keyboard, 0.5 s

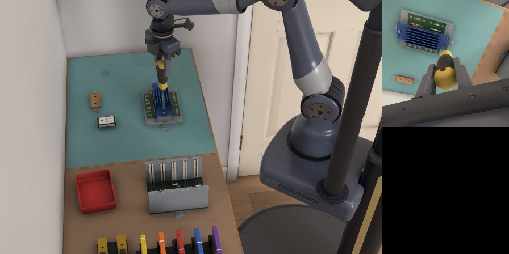R -82 1031 1337, -1 100 -1, 65 0 -76, 31. Base. Camera 1245, 0 69 72, 100 0 0

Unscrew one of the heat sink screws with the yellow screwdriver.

> a4 q60 j1 x31
